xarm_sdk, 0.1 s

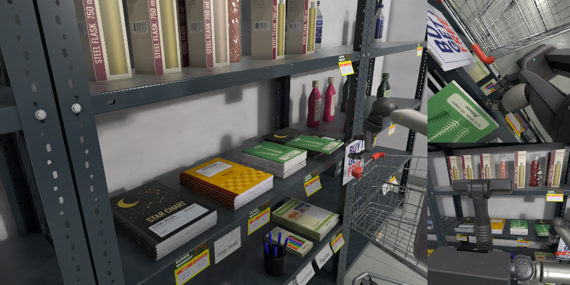R 437 -379 41, 84 7 -53, -53 -4 -85, 27, tips 13 20 105, 17 60 106, 3 59 105, -10 60 102. Base. Camera 29 730 459, 68 -66 -32, -70 -71 -5
arm.set_servo_cartesian([437.3, -379.1, 40.6, -122.0, 0.1, -85.3])
arm.set_gripper_position(287)
arm.move_thumb(12.9, 19.7, 104.5)
arm.move_index(17.5, 59.6, 105.7)
arm.move_middle(2.9, 59.4, 105.3)
arm.move_ring(-10.4, 59.8, 102.2)
base.move(0.0, 0.0, 0.0)

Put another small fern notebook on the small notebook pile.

arm.set_servo_cartesian([474.0, -401.1, 40.5, -122.0, 0.1, -86.6])
arm.set_gripper_position(284)
arm.move_thumb(13.0, 19.6, 104.5)
arm.move_middle(3.1, 59.1, 105.6)
base.move(0.1, -0.1, 0.0)
